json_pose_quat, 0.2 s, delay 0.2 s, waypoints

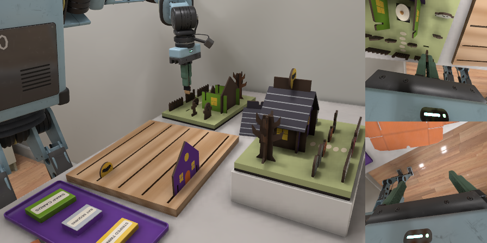R 310 -507 1057, 0 0 -100, 0 -100 0, 110. L 313 452 922, 0 0 -100, 7 -100 0, 4. Base. Camera 1026 -334 1235, -63 67 -40, 74 67 -5
{"right": {"position": [0.310, -0.507, 1.057], "rotation": [0.000, 1.000, 0.000, 0.000], "gripper": 0.110}, "left": {"position": [0.313, 0.452, 0.922], "rotation": [0.001, -0.999, -0.037, -0.001], "gripper": 0.004}, "base": [0.000, 0.000, 0.000]}

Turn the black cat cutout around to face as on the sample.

{"left": {"position": [0.313, 0.452, 0.923], "rotation": [0.000, -0.971, 0.240, -0.001], "gripper": 0.000}, "base": [0.000, -0.001, 0.000]}
